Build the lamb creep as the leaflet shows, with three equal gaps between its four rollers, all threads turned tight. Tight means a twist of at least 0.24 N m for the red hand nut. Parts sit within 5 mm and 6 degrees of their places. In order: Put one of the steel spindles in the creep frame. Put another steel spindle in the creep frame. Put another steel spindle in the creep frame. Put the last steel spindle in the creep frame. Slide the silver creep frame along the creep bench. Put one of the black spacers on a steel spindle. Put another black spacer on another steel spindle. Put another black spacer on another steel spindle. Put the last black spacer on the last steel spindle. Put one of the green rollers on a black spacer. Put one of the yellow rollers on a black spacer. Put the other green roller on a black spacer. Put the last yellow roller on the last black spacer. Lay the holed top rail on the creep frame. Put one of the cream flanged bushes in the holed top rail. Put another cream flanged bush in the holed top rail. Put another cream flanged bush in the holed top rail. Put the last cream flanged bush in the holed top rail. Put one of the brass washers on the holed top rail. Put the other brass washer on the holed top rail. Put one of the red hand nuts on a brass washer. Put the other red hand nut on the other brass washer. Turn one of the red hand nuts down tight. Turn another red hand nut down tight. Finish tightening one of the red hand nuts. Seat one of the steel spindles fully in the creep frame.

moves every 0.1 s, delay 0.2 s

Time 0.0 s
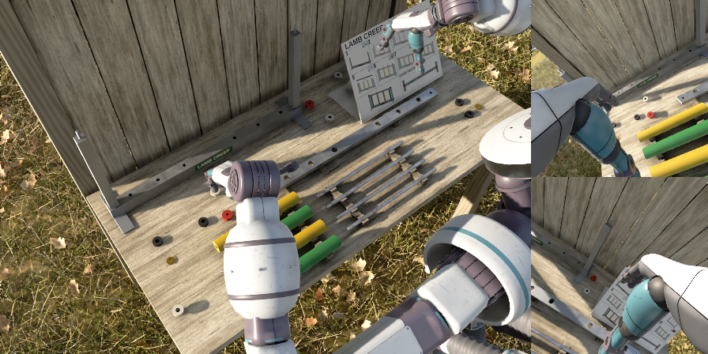C553 R593737534500600500437500578119t521486652i530630654m506630655e713724547 L479748417501600501563500422119t521514652i530370654m506370654e508749296

hold
R500498500 L500498500
R500493500e495503502 L500493499e501492499
R501486499e492502503 L501486499e502483497
R501480499e493495501 L501480500e504474496
R501475499e493489500 L501475500e505466494
R500472499501500500500e492487500 L500471499e506459493
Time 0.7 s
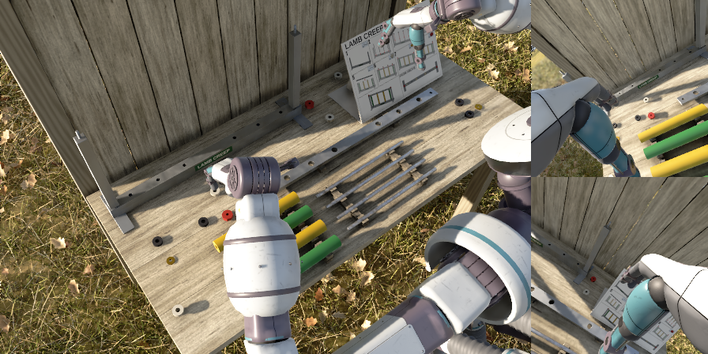C553 R594730534499600500437499578119t521486652i530630654m506630655e711724548 L479742417501600501563500422119t521514652i530370654m506370654e509742295

R500472500e494484499 L499471500e506459493
R500479500e497486499 L499481502500500500500e504466495
R500481501e497486499 L499481503e505466495
R499480501e497485499 L500478502e504468495
R500479500e498483498 L501478500e504470496
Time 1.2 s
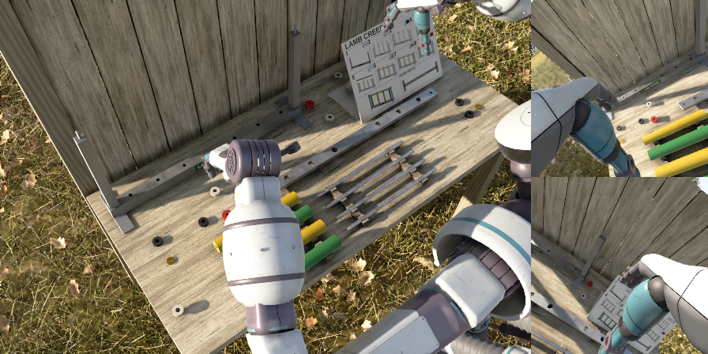C553 R594717534499600501437499578119t521486652i530630654m506630655e708717547 L479729417500600501563501422119t521514652i530370654m506370654e512722292

R500478499e499482498 L500479499e504471496
R500476500e498482498 L499477499e505467496
R499477500e497483499 L499477500e505467496
R500478500e498482498 L500477501e505467496
R500480500e499482498 L500479501e504471497
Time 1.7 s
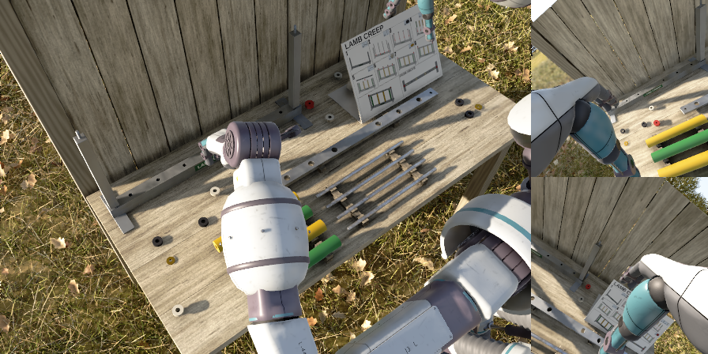C553 R594706534499600501437499578119t521486652i530630654m506630655e707707547 L479718416500600501563501423119t521514652i530370654m506370654e515705290

R500482500e499484498 L500481500e503474498
R500480500e498484498 L500480500e504471497
R499480501e499483498 L500480500e504469497
R500483501e501484498 L500484501e503472497
R500491501499500500500 L500491501e502482498
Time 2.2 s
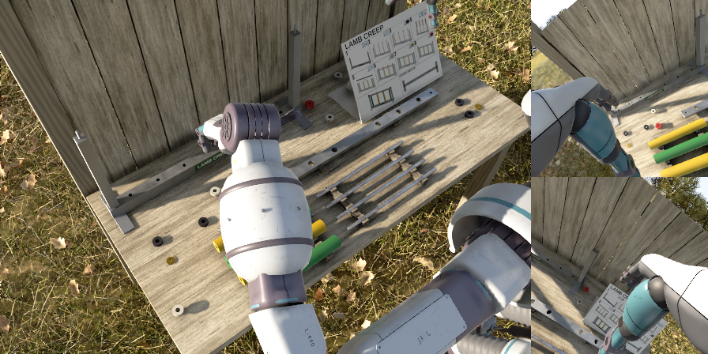C553 R593695534499600501437499578119t521486652i530630654m506630655e706698546 L479706416500600501563501423119t521514652i530370654m506370654e517689289

R499498501
L499501501
L499500501500500500500
hold
hold
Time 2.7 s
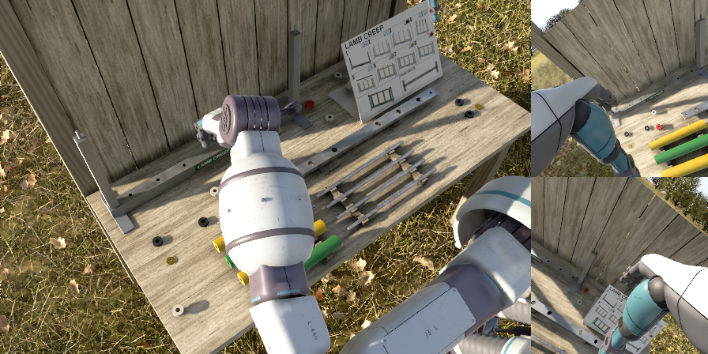C553 R593694534499600500437500578119t521486652i530630654m506630655e706696545 L478706417500600501563500423119t521514652i530370654m506370654e517684288

R501499499
R500500499
R498501498499500501500
R497503496497501502500
R495505494494501503500e502502500
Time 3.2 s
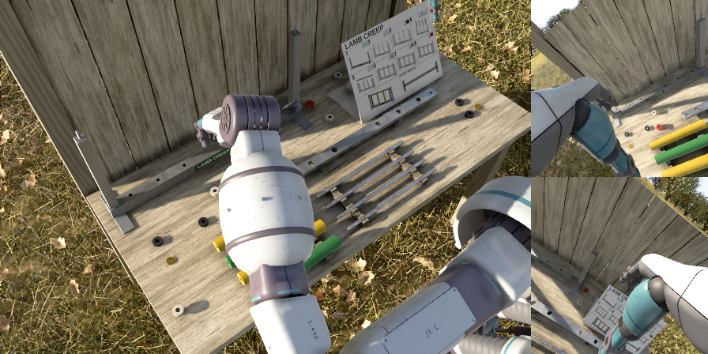C553 R593694533499600499437500578119t521486652i530630654m506630655e706696545 L479705417500600501563500423119t521514652i530370654m506370654e517684288

R494507492492501504500e504500499
R492508490490502505500e504500499
R491509487488503506500e505501499
R490510484486504507500e508501499
R490508481484505508500e508503499
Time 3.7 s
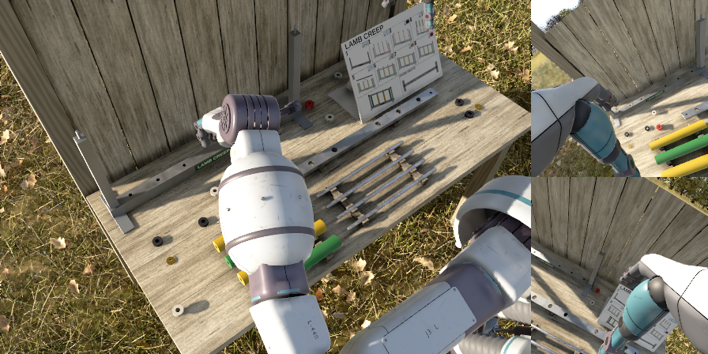C553 R589698527490598482440508579119t521486652i530630654m506630655e708697545 L479705417500600501563500423119t521514652i530370654m506370654e517684288

R490509479481506508500e511504499
R489507477478507508500e511501498
R489506476475508508500e513502498
R488502474471509509500e514501497
R489499473468511508500e515505498
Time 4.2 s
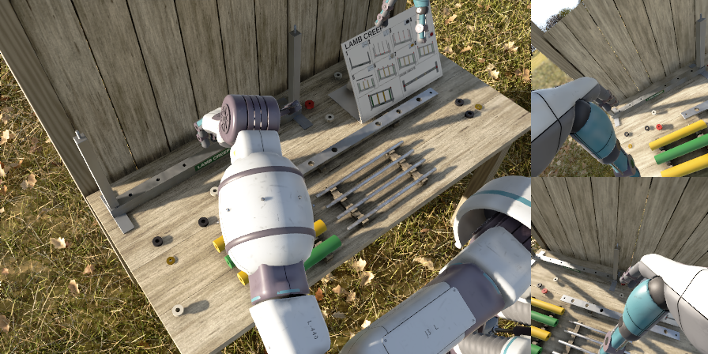C553 R582702514474582450447531579119t521486652i530630654m506630655e713698545 L479705417500600501563500423119t521514652i530370654m506370654e518683288

R490491474466513508500e516503497
R491487474463515507500e517502496
R492477476459516507500e519500495
R493472480456517505500e519499495
R494467486453517504500e520502495
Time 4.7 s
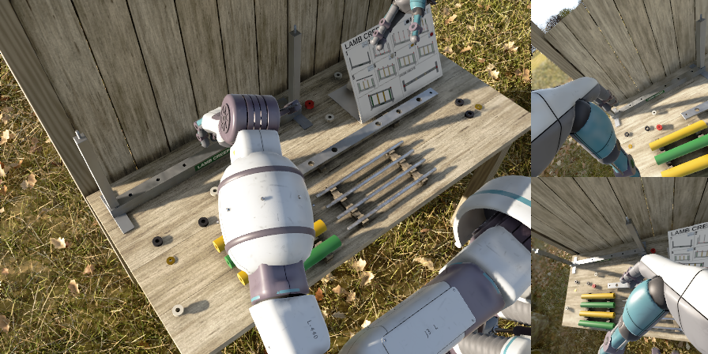C553 R576693499450533420459572556119t521486652i530630654m506630654e721698543 L479705417500600501563500423119t521514652i530370654m506370654e518683288

R495457493452517504500e521499494
R498457501450517502500e522499493
R500455509448517501500e522500493
R502455518446517500500e522500492 Le500500501
R503460526444516499500e520503493
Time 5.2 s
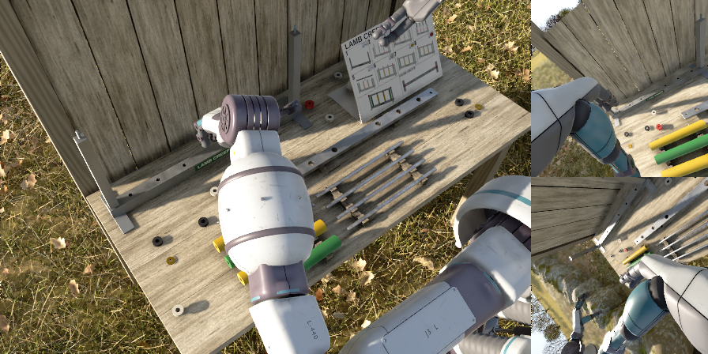C553 R573671498428472436465593499119t521486652i530630654m506630654e731698540 L478705417500600501563501423119t521514652i530370654m506370654e517683288

R505462534443516498500e521501492
R507471541442515498500e521501492
R510477547441514498500e522501491
R513488552441514498500e522501491
R515495554441513499500e521501491
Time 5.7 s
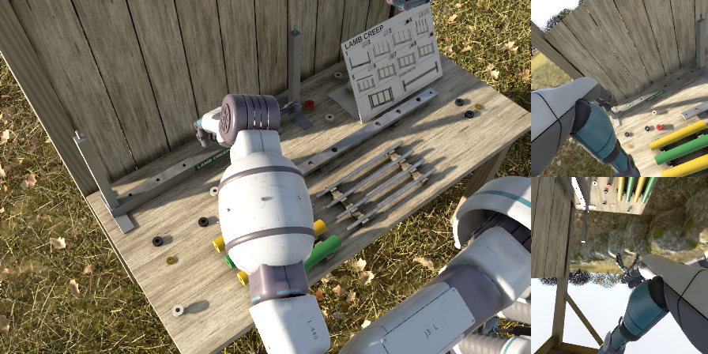C553 R576652522417447515457546422119t521486652i530630654m506630654e741698536 L479705417500600501563500423119t521514652i530370654m506370654e517684288

R517506554441513500500
R520514553441513500500
R522522549442513501500 L500500500
R525528545444513502500e518503489 Le500500500
R526535540445514503500e517503489
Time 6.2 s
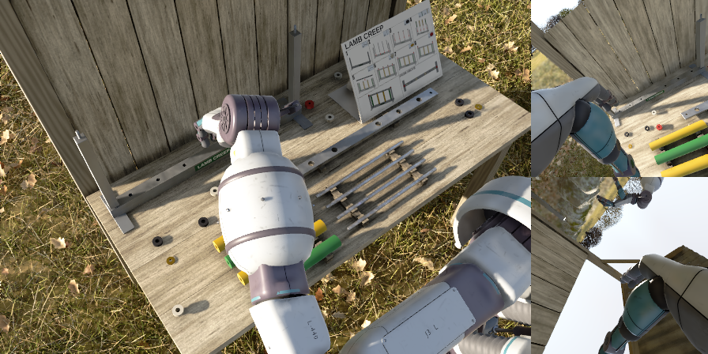C553 R586659551426498568439461432119t521486652i530630654m506630654e752698531 L479705417500600501563500423119t521514652i530370654m506370654e517684288

R528538535447515503500e517502488
R528542528449515503500e516502489
R529543522452516504500e516502489
R530544516455516503500e515503489
R530544511457516503500e513502489
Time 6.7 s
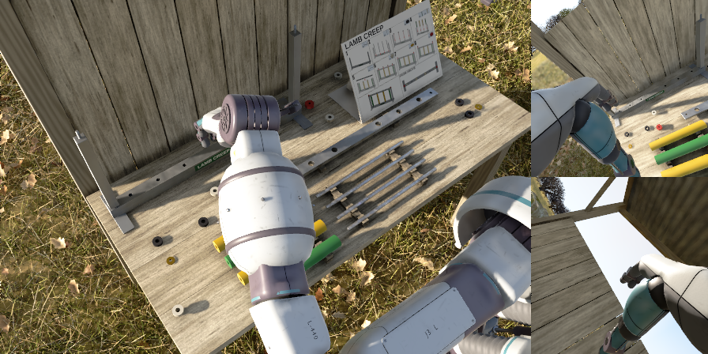C553 R599680566441552561433426499119t521486652i530630654m506630654e761700525 L479705417500600501563500423119t521514652i530370654m506370654e517684288

R530543506460517502500e514502490
R530540502463517502500e511503491
R529538498466516501500e512503490
R527535495468515501500e510503491
R525531493472515500500e509502492
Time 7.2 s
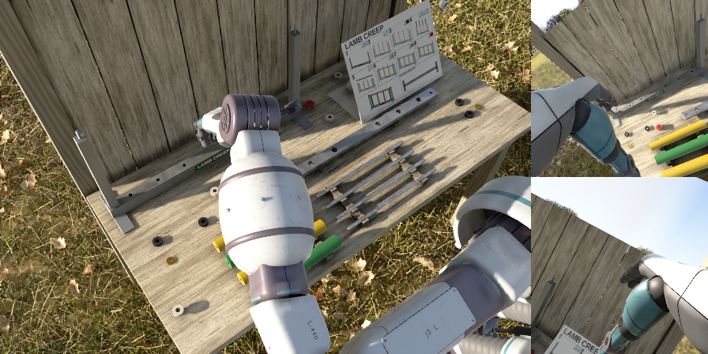C553 R617705567451584523448450569119t521486652i530630654m506630654e768701520 L479705417500600501563500423119t521514652i530370654m506370654e517684288

R523529492475514499500e508502492
R520524492478512499500
R518521492480511499500
R516517492484510499500
R514514492487508499500
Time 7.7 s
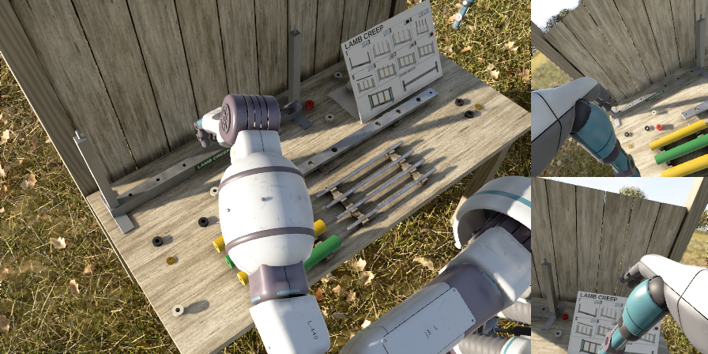C553 R628719562454589497467485593119t521486652i530630654m506630654e773703516 L479705417500600501563500423119t521514652i530370654m506370654e517684288

R511511493489506499500
R507508495492504499500
R504505497495502499500
R502502499498501499500
hold
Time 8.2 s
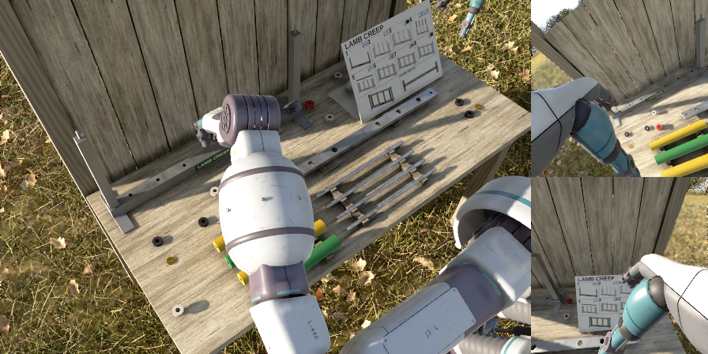C553 R632724559454588488475500597119t521486652i530630654m506630654e775703514 L479705417500600501563500423119t521514652i530370654m506370654e517684288

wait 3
Li501500500m501500500
Li503500500m502500500
Lm503500500
Li503499500
hold
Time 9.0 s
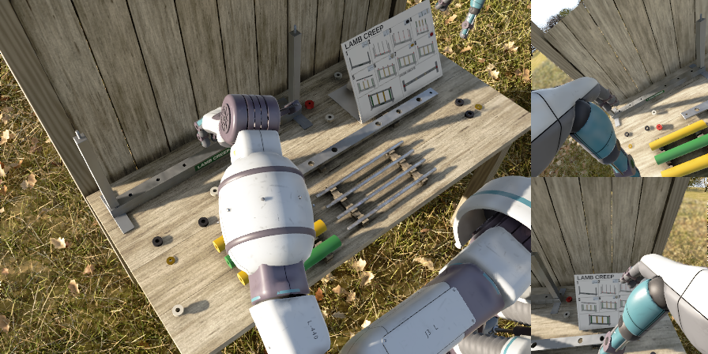C553 R632724559454588488475500597119t521486652i530630654m506630654e775703514 L479705417500600501563500423119t521514652i533371654m508370654e517684288

hold
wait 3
L499502500500500499500
L499506499500499499500
L498510499500498498500
L497513499501497498500e498511500
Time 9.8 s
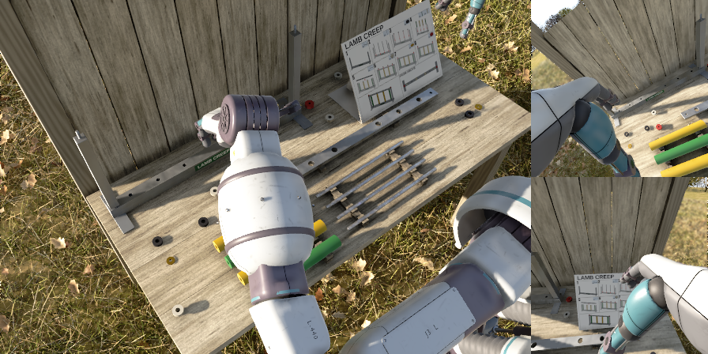C553 R633724559454588488475500597119t521486652i530630654m506630654e775703514 L478706417501600501564500423119t521514652i534370654m509370654e517685288

L496517499501497497500e498513499
L496521500501497496500e497518499
L497525501501496495500e496520501
L497529503501495495500e495524502
L499532505501495495500e495526502
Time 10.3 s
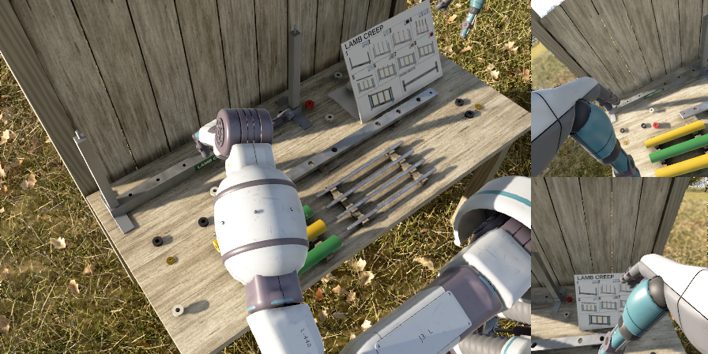C553 R632724559454588488475500597119t521486652i530630654m506630654e775703514 L477717417508600503569496427119t521514652i534370654m509370654e516693288

L500535508501495494500e494529504
L503538511501495494500e493531507
L505539515501495494500e492532510
L508541519501496493500e491533514
L512541524501497493500e490534518
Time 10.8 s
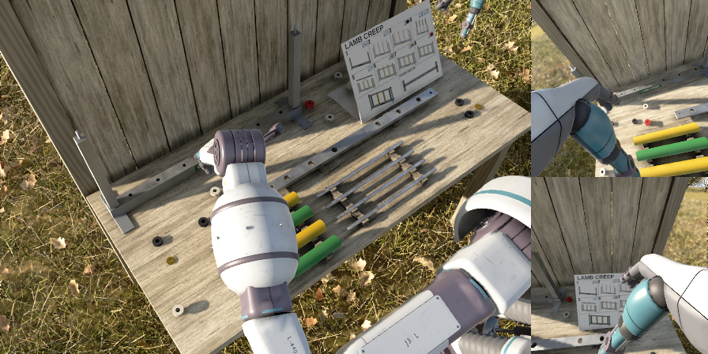C553 R632724559454588488475500597119t521486652i530630654m506630654e775703514 L478734422518598506574491433119t521514652i534370654m509370654e512708292

L516543528501497493500e490535521
L520541532501497494500e490533524
R500501500 L525542536500498494500e489533528
R500501500 L530539540500499495500e488531534
L534536543500500496500e488527538
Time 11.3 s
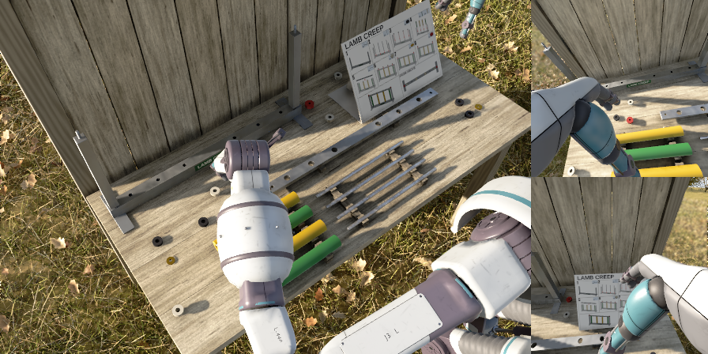C553 R632724559455588488475500597119t521486652i530630654m506630654e775703514 L489757439530595509575482437119t521514652i534370654m509370654e507726304

L537534545499501496500e488524541
L541531546499502497500e489522544
L544528546499502498500e490520546
L547525546500502499500e491516548
L549522544500503500500e491509549
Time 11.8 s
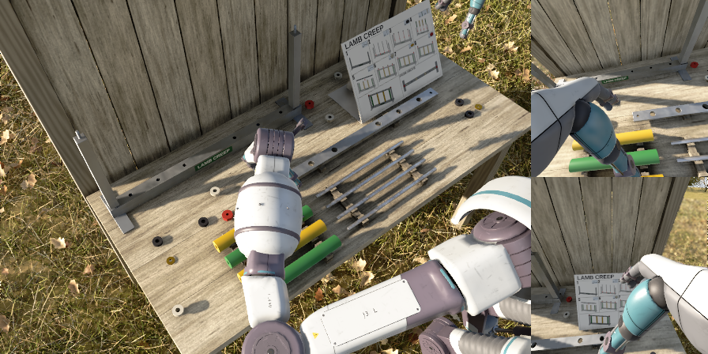C553 R632724559455588488475500597119t521486652i530630654m506630654e775703514 L510774463536593506573476435119t521514652i534370654m509370654e500739326

L551520542499504502500e492505551
L551517539499504503500e493501553
L551515537499504504500e494498552
L549514533500505504500e497496551
L547511529500505505500e498491549
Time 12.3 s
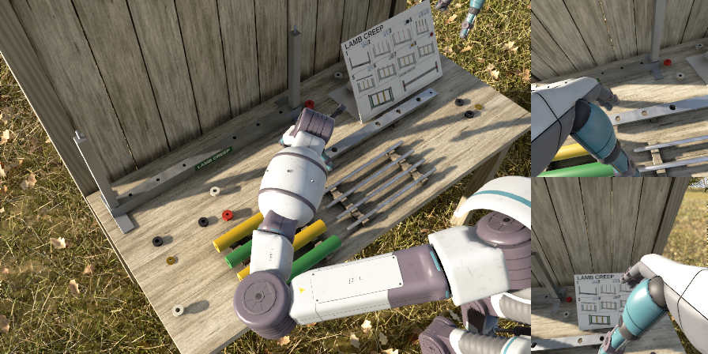C553 R632724559455588488475500597119t521486652i530630654m506630654e775703515 L535783484531595501569478431119t521514652i534370654m509370654e496741353

L544511524500505506500e499487547
L541510522500504506500e501486547
L538510518500504506500e502485543
L534509515500504507500e503483541
L530508512501504507500e504481537
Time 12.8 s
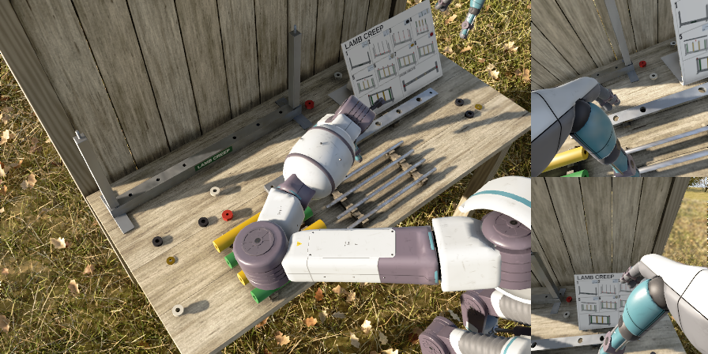C553 R632724559455588488475500597119t521486652i530630654m506630654e775703514 L556789495521598499565485426119t521514652i534370654m509370654e496735378

L526508510501504507500e505481535
L522507508501504507500e505482531
L519506507501503506500e505483528
L515505505501503505500e506483524
L512505503500503505500e505485520
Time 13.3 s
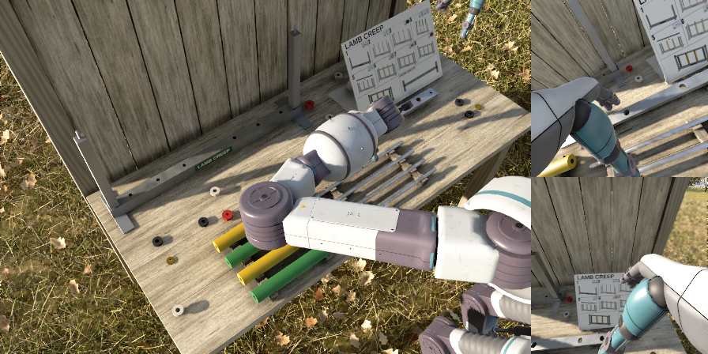C553 R632724559455588488475500597119t521486652i530630654m506630654e775703514 L566793500509600499562494422119t521514652i534370654m509370654e498725395

L510504503501502505500e505486518
L508504502501502504500e505489515
L506502502500501503500e503492511
L503502501500501502500e503495508
L502501500e502496505
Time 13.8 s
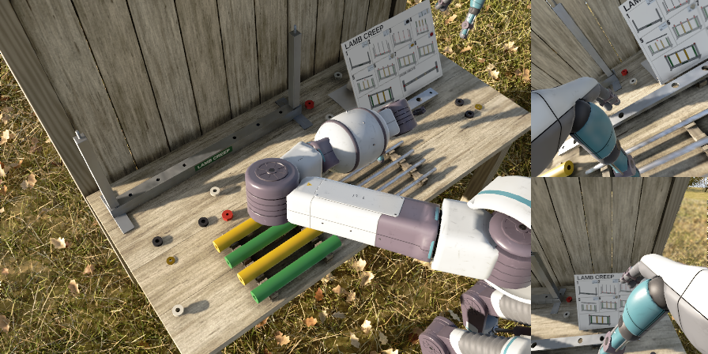C553 R632724559455588488475500597119t521486652i530630654m506630654e775703514 L571795501501600500560499420119t521514652i534370654m509370654e500719404

Le501497502
hold
hold
hold
L501508500t500498501i500503501m500503500
L502518500t500494501i500506501m500506500
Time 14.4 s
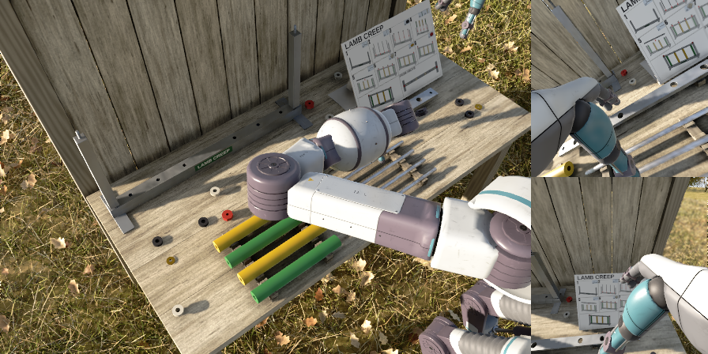C553 R632724559454588488475500597119t521486652i530630654m506630654e775703514 L571795501500600500559500419119t521514652i534370654m509370654e501718405

L502531499t500491501i500509501m500509500e503517503
L502536500t500489501i500510500m500511500e504520503
L502535499t500489501i500510500m500511500e505520503
L501527500500501500500i500510500m500511500e504515502
L501520499i500511500m500511500
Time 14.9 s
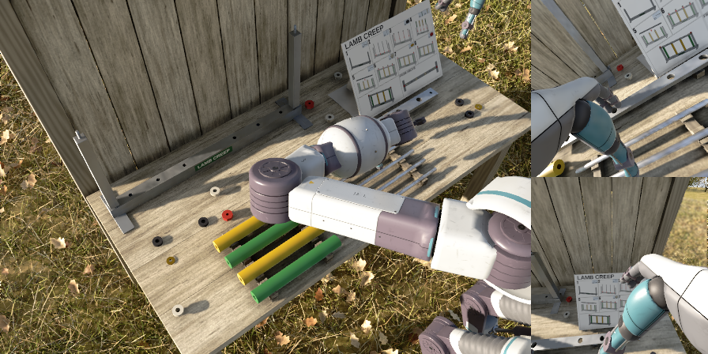C553 R632724559455588488475500597119t521486652i530630654m506630654e775703514 L572808501501600500559499419103t521504653i534381655m509381654e502726407

L500513500500500500500t500499498i500511500m500511500
Lt500495499i500511500m500511500
L500502500t500492500i500511500m500511500
Lt500490500i500511500m500511500
Lt500489500i500511500m500511500
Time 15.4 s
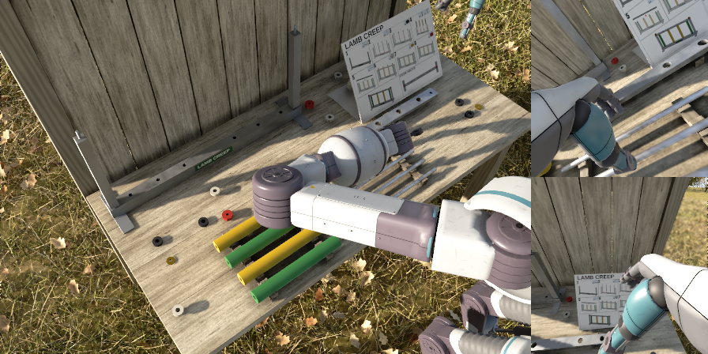C553 R632724559454588488475500597119t521486652i530630654m506630654e775703514 L572816501500600499559499419073t522493653i534400655m509400654e503730407

Lt500490500i500511500m500511500
Lt500490500i500511500m500511500
Lt500490500i500506500m500505500
Lt500489500i500505500m500505500
Lt500489500
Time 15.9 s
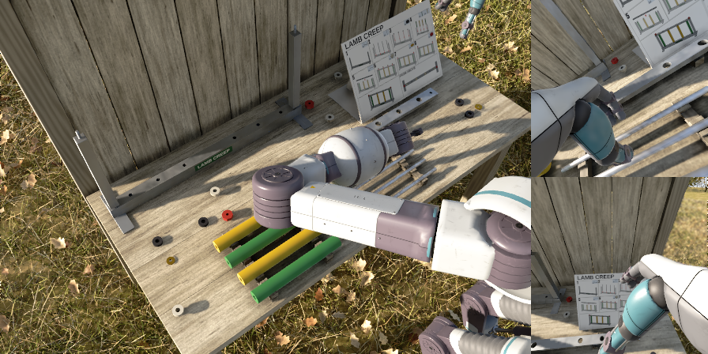C553 R632724559454588488475500597119t521486652i530630654m506630654e775703514 L572816501500600499559499419042t522478654i534416655m509416655e503730407

Lt500499500m500501500
Lt501489497i499507498m500507498
Lt500498500i500501500m500501500
Lt500497500
Lt500488497i499504498m500505498
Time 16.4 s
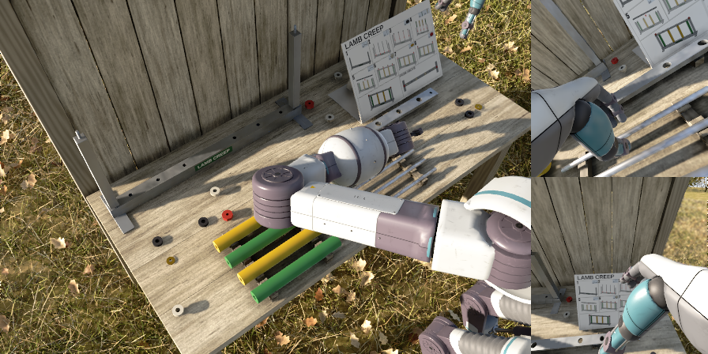C553 R632724559454588488475500597119t521486652i530630654m506630654e775703514 L572816501500600499559499419023t522465652i533422654m509422654e503730407

Lt499499500i500499500m500499500
Lt499500500
Lt499505502
Lt500502501
Li500499500
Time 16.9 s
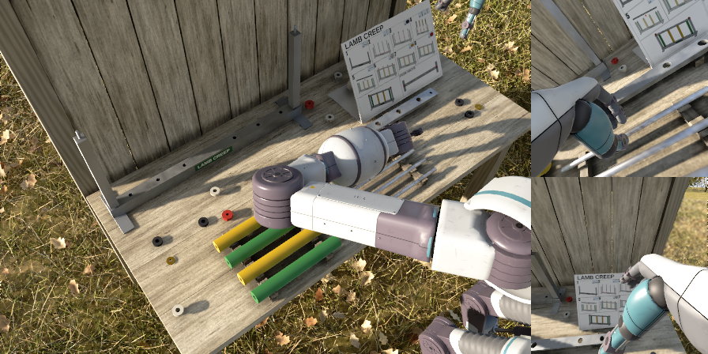C553 R632724559454588488475500597119t521486652i530630654m506630654e775703514 L572816501500600499559499419025t521465653i534420654m509420654e503730407

hold
L500503500
L500509500
L499516501
L498523501e503511501
L498523501e503510501
L499517500e503508501
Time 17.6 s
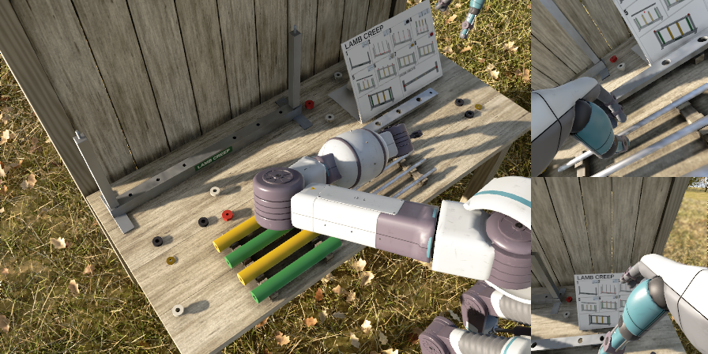C553 R632724559455588488475500597119t521486652i530630654m506630654e775703514 L572820501500600499559499419025t521465653i533419654m509420654e504733407

L499508501
L500504500
L500502500
hold
hold
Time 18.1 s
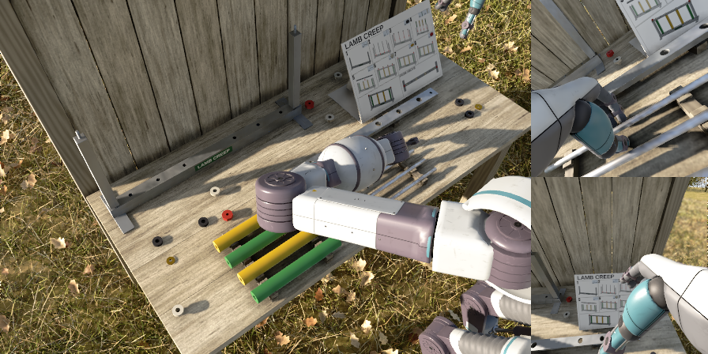C553 R632724559454588488475500597119t521486652i530630654m506630654e775703514 L572826502500600499559499419025t521465653i533419654m509420654e505736407

L501497500t500496500i500503500m500503500
L502494500t500495500i500504500m500504500
Lt500495500i500504500m500504500
L501498500t500495500i500505500m500504500
Lt500496500i500505500m500504500
Lt500496500i500505500m500504500
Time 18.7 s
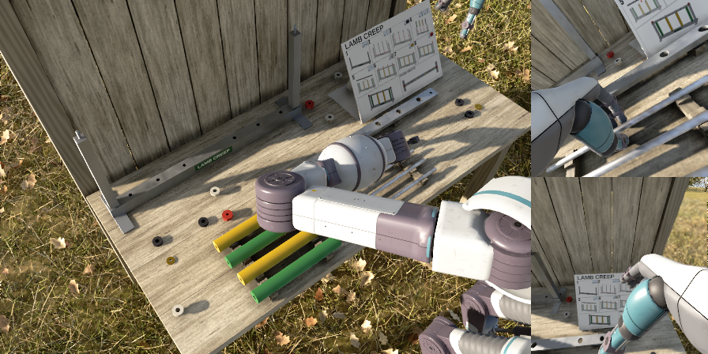C553 R632724559454588488475500597119t521486652i530630654m506630654e775703514 L572825502500600499559499419016t521460653i533423654m509423654e505735407

Lt500496500i500500499m500505500
Lt500500499i500501500m501500500
Lt500496498i500502499m500501499
Lt501493497i499504499m500502498
Lt501491498i499505499m499504498
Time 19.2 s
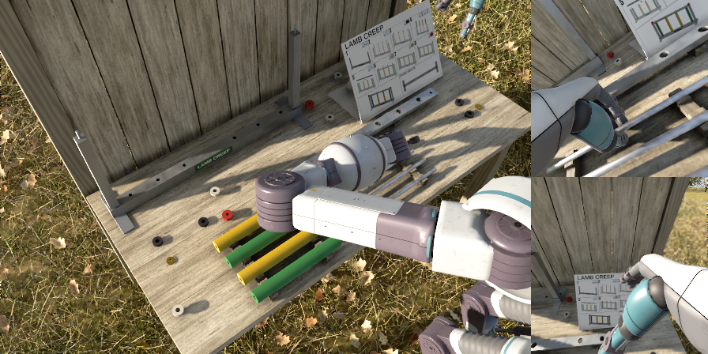C553 R632724559454588488475500597119t521486652i530630654m506630654e775703514 L572825502500600499559499419010t521457653i534426655m509427655e505735407

hold
Lt501490497i499505498m500505498
L500498500t502484495i499508497m500508497
L499495501t502482494i499509497m499509496
L499485501
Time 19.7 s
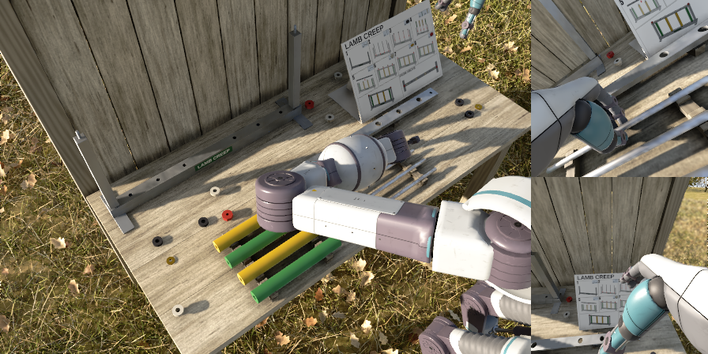C553 R632724559454588488475500597119t521486652i530630654m506630654e775703514 L572825502500600499559499419007t522455653i533428654m509427654e505735407

L497474503501500500500i498510497e495484498
L488460512505499497500e491478490
L477453521508497494500e488478481
L466458531512495491500e487486474
L459470537515494490500e489496473
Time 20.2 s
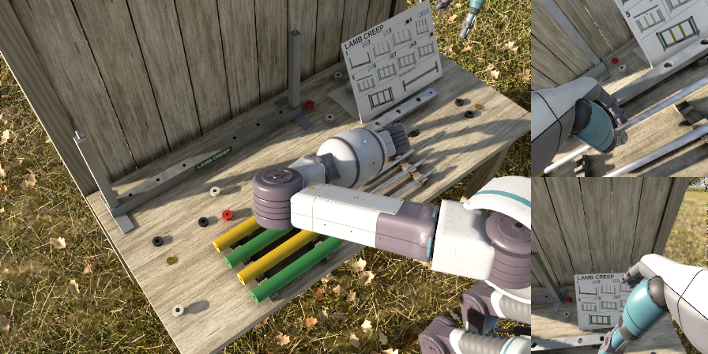C553 R633724559454588488475500597119t521486652i530630654m506630654e775703514 L568810507504600506560502420006t521455653i533428655m508428654e501728403

L455478540516493489500e492504475
L455478541517493489500e494508478
L455478541518492488500e496510481
L456478540519492488500e498515484
L456476538520492487500e500519485
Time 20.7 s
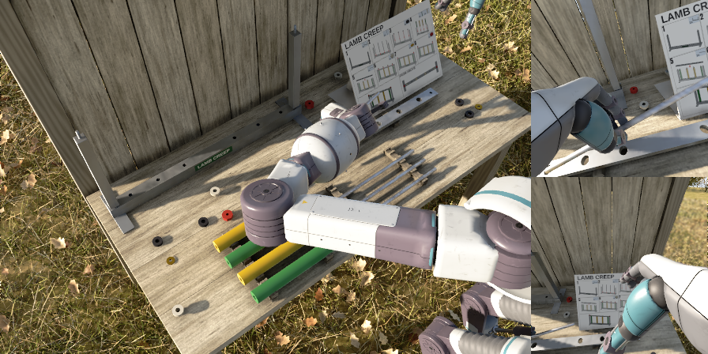C553 R632724559454588488475500597119t521486652i530630654m506630654e775703514 L549798526519593530569509428006t521455653i533428655m508428654e497728392

L459478533521491486500e502524486
L463475527522490486500
L469476519522491486500
L475477510522491486500
L480477503522490486500e510543480
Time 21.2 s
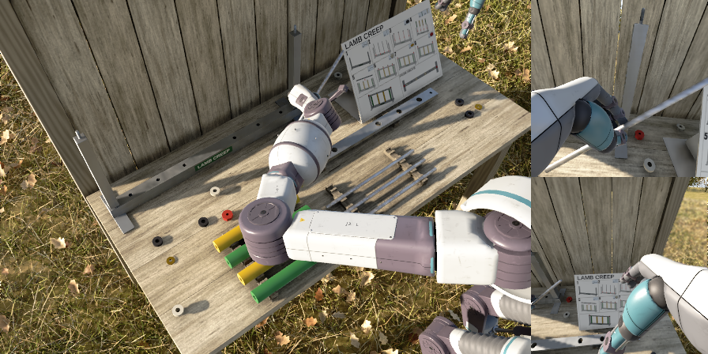C553 R632724559455588488475500597119t521486652i530630654m506630654e775703514 L527783545533567566583513446006t521455653i533428655m508428654e498740385

L487477496522490485500
L492477491522491485500
L495477487521491486500
L495477489521491486500
L487480503521491486500e539562501
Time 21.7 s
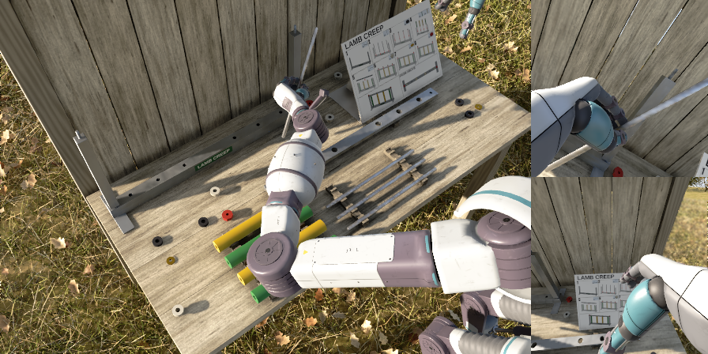C553 R632724559454588488475500597119t521486652i530630654m506630654e775703514 L520769544533529590593508464006t521455653i533428655m508428654e506762374

L477486518519492488500e552568519
L473496528512494492500e549555531
L476503530506496496500e538535533
L483503525e526519528
L489502517e515509520
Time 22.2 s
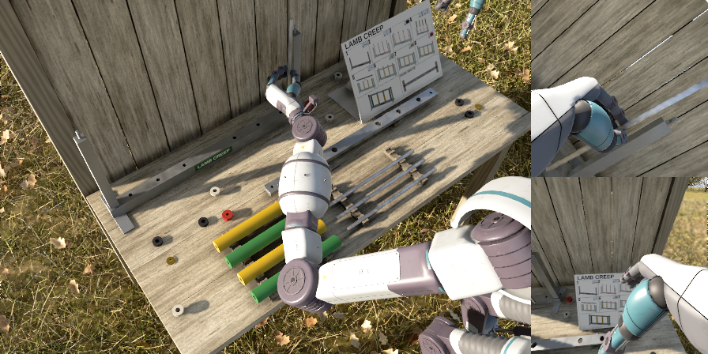C553 R632724560455588488475500597119t521486652i530630654m506630654e775703514 L509761553525500597597499475006t521455653i533428654m508428654e525788382

L495501508e507503510
Le503501504
hold
hold
hold
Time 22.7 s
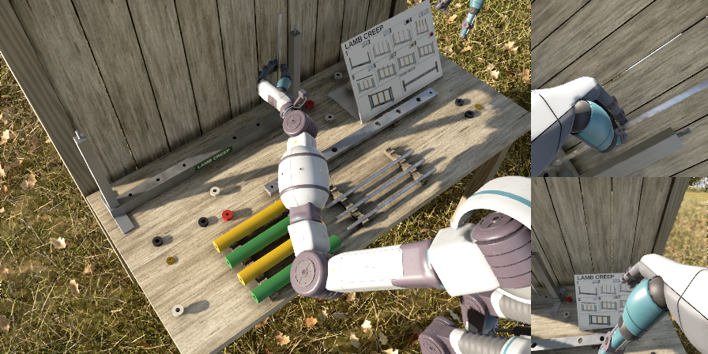C553 R632724559455588488475500597119t521486652i530630654m506630654e775703514 L506762557525499597597499475006t521455653i533428654m508428654e528790387

hold
hold
L501498500
hold
hold
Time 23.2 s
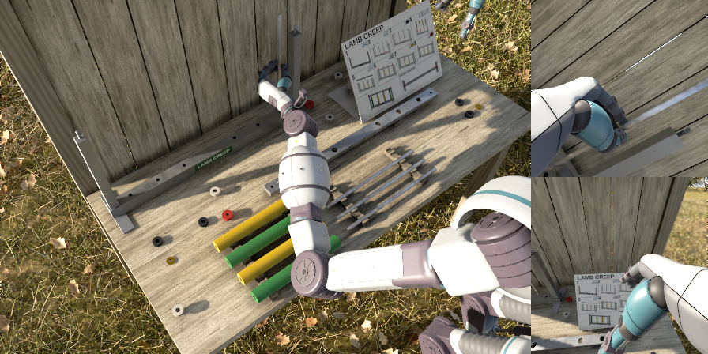C553 R632724559455588488475500597119t521486652i530630654m506630654e775703514 L506762557524499597597499476006t521455653i533428654m508428654e528790387

hold
L501505505501500499500
L502510510502500498500
L502513510
L500510507501500499500
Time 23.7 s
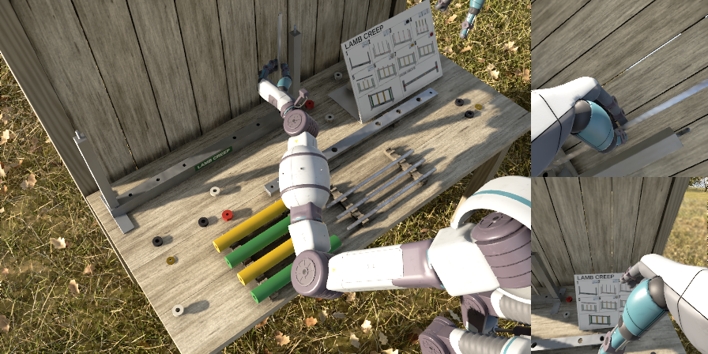C553 R632724559455588488475500597119t521486652i530630654m506630654e775703514 L507763559525498597597499475006t521455653i533428654m508428654e531791389

L500508503
L500506500
hold
L500500500
hold
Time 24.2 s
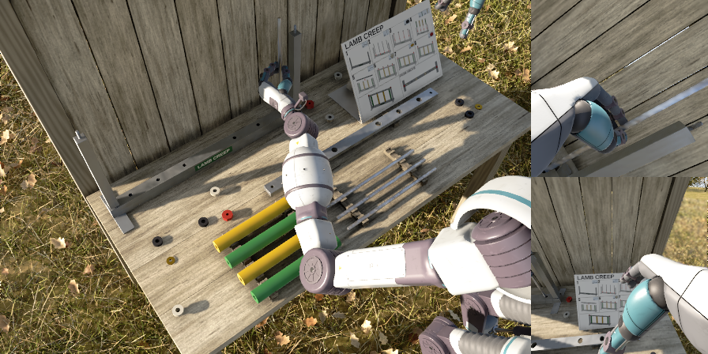C553 R632724559455588488475500597119t521486652i530630654m506630654e775703514 L507768561525497597597498475006t521455653i533428654m508428654e535794391

hold
hold
L500501500
L500503500
L500504501
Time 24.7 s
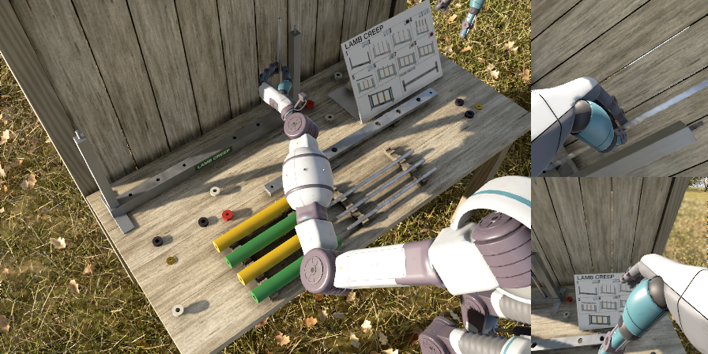C553 R632724559455588488475500597119t521486652i530630654m506630654e775703514 L507768561525497597597498475006t521455653i533428654m508428654e535794391

L500503502501500500500
L499502502
L499502502
L499501502
L500502502
